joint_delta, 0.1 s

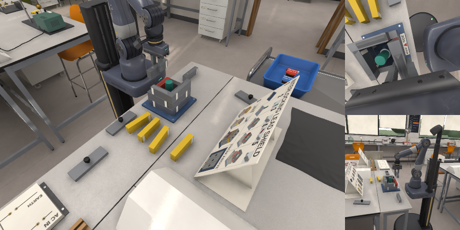R joints 11 -4 118 0 67 78, 292 -46 179, -1 0 -100, -100 -1 1, 25. Torso joints 559. Base. Camera 820 -595 644, -44 54 -72, 79 61 -3

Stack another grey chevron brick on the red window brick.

R551516486499492453475 B500500500
